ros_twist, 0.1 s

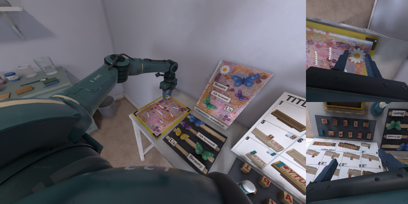R 397 -286 269, 0 0 -100, 0 100 0, 110. L 612 247 42, 1 1 -100, 95 -31 0, 45. Base. Camera 100 44 487, 62 39 -68, 53 -85 0

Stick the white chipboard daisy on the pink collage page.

right_twist: {linear: {x: 0.000, y: 0.000, z: 0.000}, angular: {x: 0.00, y: 0.00, z: 0.00}}
right_gripper: {position: 0.110}
left_twist: {linear: {x: -0.001, y: 0.002, z: -0.072}, angular: {x: 0.00, y: 0.01, z: 0.09}}
left_gripper: {position: 0.039}
cmd_vel: {linear: {x: 0.000, y: 0.000}, angular: {z: 0.00}}
